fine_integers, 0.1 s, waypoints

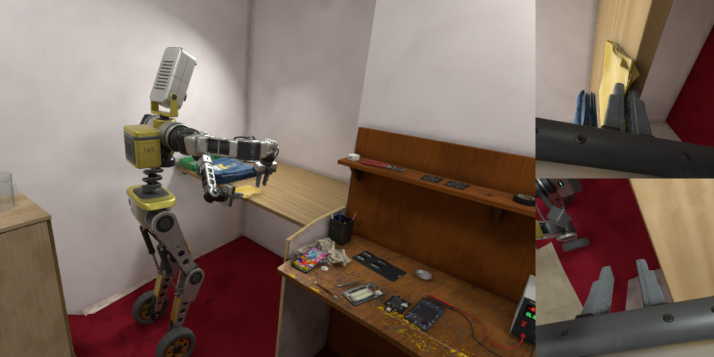R 397 -287 969, 2 26 -97, 100 -6 0, 30. L 419 -89 832, 96 11 -25, -25 -2 -97, 4. Base. Camera -528 -1419 1492, 62 72 -32, 77 -63 6
39699,-28667,96941,-21486,-20233,-2837,2976,41865,-8874,83221,-14521,12973,-9990,425,0,0,0

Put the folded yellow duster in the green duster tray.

39698,-28724,96955,-21356,-20340,-2763,2976,41779,-8874,83001,-14549,13053,-9969,0,17,1,1
